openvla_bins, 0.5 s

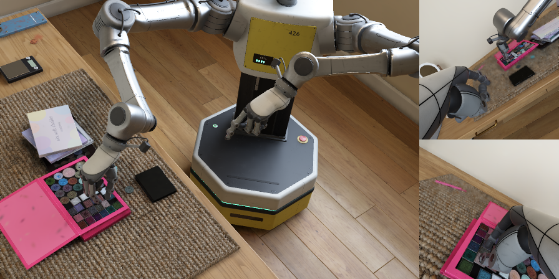R -289 157 1562, 0 80 60, -76 39 -52, 3, tips 16 36 134, 17 65 135, 7 47 80, -11 43 71. L 111 -18 1587, -21 74 64, 76 -29 58, 0, tips 27 -85 102, 31 -119 131, 6 -44 71, -10 -41 63. Camera 1319, 8 -68 -73

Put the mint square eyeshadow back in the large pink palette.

133 102 144 136 94 85 15 128 126 128 128 129 128 128 128 128 128 128 128 128 128 128 128 128 128 0 128 128 128 128 128 128 128 128 128 128 128 128
